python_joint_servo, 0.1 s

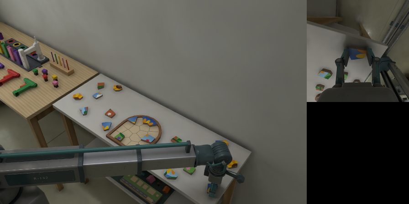R joints 43 85 175 175 0 -86 -152, 635 -554 21, 0 0 -100, -95 -32 0, 49. Torso joints 603. Base. Camera -45 -809 1116, 57 48 -66, 63 -78 -2
arm.servo_j([0.758, 1.491, 0.175, 0.175, -0.001, -1.493, -2.650])
arm.gripper.move(0.049)
torso.move(0.603)
base.move(0.000, 0.000, 0.000)

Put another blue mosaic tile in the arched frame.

arm.servo_j([0.758, 1.499, 0.174, 0.174, -0.001, -1.501, -2.650])
arm.gripper.move(0.044)
